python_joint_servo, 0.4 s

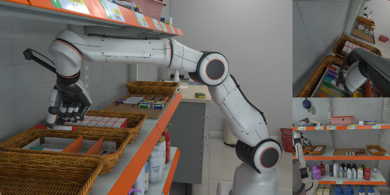R joints -29 30 58 -68 110 86, 708 211 78, 30 17 -94, 7 -99 -16, 0, tips 25 52 155, 26 80 157, 9 64 89, -15 60 80, -31 59 73. Torso joints 404. Base. Camera 227 1009 357, 22 -96 -19, -97 -23 1
arm.servo_j([-0.503, 0.516, 1.012, -1.189, 1.925, 1.498])
arm.gripper.move(0.000)
arm.move_thumb(0.025, 0.052, 0.155)
arm.move_index(0.026, 0.080, 0.157)
arm.move_middle(0.009, 0.064, 0.089)
arm.move_ring(-0.015, 0.060, 0.080)
arm.move_little(-0.031, 0.059, 0.073)
torso.move(0.404)
base.move(0.000, 0.000, 0.000)

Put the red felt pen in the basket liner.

arm.servo_j([-0.512, 0.534, 0.987, -0.851, 1.792, 1.627])
arm.move_thumb(0.025, 0.057, 0.153)
arm.move_index(0.027, 0.076, 0.155)
arm.move_ring(-0.015, 0.060, 0.079)
arm.move_little(-0.030, 0.059, 0.073)
